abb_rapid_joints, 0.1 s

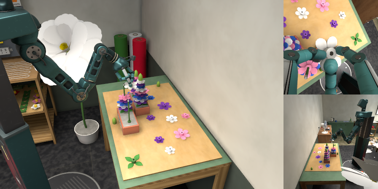R joints 13 24 125 -14 -100 144, 482 -197 1054, 2 -55 -83, -100 -4 0, 24, tips 0 -19 142, 18 10 157, 19 -11 99. Torso joints 702. Base. Camera -308 -1026 1731, 61 57 -55, 67 -74 -1
MoveAbsJ [12.6,24.0,125.4,-14.2,-100.4,143.5], vmax, fine, tool0;
g_MoveTo 23.9;
Set_thumb [0.0,-18.9,141.6];
Set_index [17.7,10.2,157.2];
Set_middle [18.5,-10.7,99.1];
Set_torso [702.4];
Set_base [0.0,0.0,0.0];

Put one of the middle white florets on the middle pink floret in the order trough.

MoveAbsJ [3.0,25.5,123.9,-22.3,-101.9,148.7], vmax, fine, tool0;
g_MoveTo 9.0;
Set_thumb [0.0,-17.4,140.8];
Set_index [14.0,8.0,155.9];
Set_middle [18.6,-10.3,99.1];
